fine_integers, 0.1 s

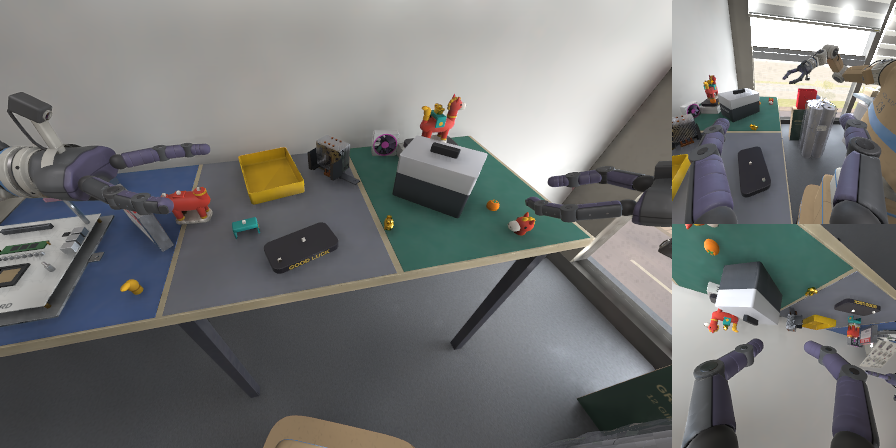R 475 -240 210, 61 62 -50, -75 65 -11, 48, tips 0 -32 146, 0 32 147. L 353 256 265, 29 -96 -7, -95 -29 12, 126, tips 0 75 146, 0 -74 147. Base. Camera 114 15 452, 69 13 -71, 18 -98 0
47498,-24013,20984,-9444,18980,3985,4752,0,-3250,14597,0,3163,14678,35272,25579,26463,15191,-9985,12968,12610,0,7458,14600,0,-7409,14652,0,0,0

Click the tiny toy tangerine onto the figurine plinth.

47399,-24010,21032,-9448,18972,3981,4770,0,-3194,14529,0,3199,14684,35171,25583,26484,15182,-9995,12978,12610,0,7458,14600,0,-7410,14652,3868,175,-1
